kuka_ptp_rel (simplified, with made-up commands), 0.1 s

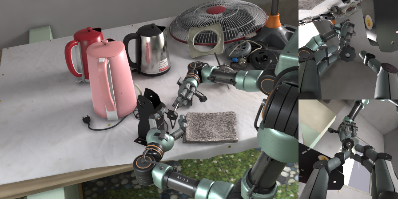R joints 27 7 57 -83 103 47, 512 -67 165, -17 98 5, -59 -14 80, 6, tips 0 -4 143, 12 22 147, -12 17 146. L joints 8 -1 81 -85 81 -23, 500 3 168, 16 -98 10, 91 19 36, 50, tips 0 34 146, 12 -33 146, -12 -33 146. Torso joints 641. Camera -48 902 1004, 47 -66 -58, -85 -52 -9

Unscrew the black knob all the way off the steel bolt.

R: PTP_REL {A1 0.03, A2 0.00, A3 -0.05, A4 -0.01, A5 0.00, A6 -0.02}
R: GRIP(0.0)
L: PTP_REL {A1 0.19, A2 0.03, A3 -0.39, A4 0.13, A5 0.18, A6 -11.69}
L: GRIP(49.7)
